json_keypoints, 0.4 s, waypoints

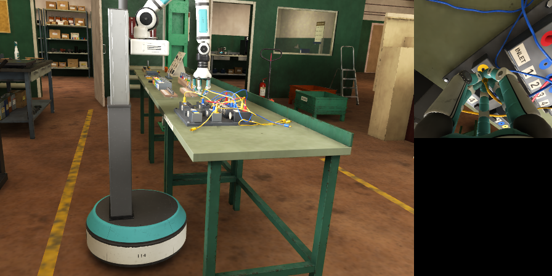R 364 -65 967, 0 0 -100, -2 -100 0, 8, tips 0 -11 147, 14 -6 147, 10 11 150, -3 10 148, -9 -1 145. Base. Camera -137 -2013 1259, 26 93 -26, 97 -26 4
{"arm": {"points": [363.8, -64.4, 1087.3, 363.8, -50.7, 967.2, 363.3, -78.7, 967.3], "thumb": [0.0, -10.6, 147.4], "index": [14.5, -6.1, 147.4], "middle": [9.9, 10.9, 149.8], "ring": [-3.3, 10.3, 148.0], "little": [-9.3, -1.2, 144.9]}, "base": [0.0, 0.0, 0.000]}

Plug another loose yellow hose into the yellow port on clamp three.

{"arm": {"points": [361.1, -67.7, 1079.2, 361.3, -58.1, 959.1, 360.9, -78.1, 959.2], "thumb": [0.0, -1.6, 142.7], "index": [11.2, -3.6, 145.6], "middle": [0.1, 2.2, 143.3], "ring": [6.2, -1.1, 139.3], "little": [-6.0, -0.6, 143.1]}, "base": [0.0, -0.1, 0.000]}
